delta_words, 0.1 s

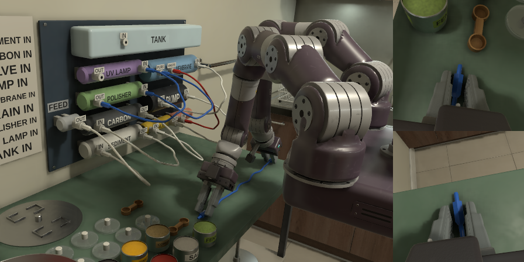R 303 520 1282, 36 75 55, 84 -1 -54, 21. L 53 520 891, -34 78 -53, -85 -1 53, 21. Base. Camera 1398, 2 32 95, 100 -6 0

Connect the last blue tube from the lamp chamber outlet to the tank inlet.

R down 3 near 1 tipaway 0 L down 2 tipaway 0 open 1 B500500500
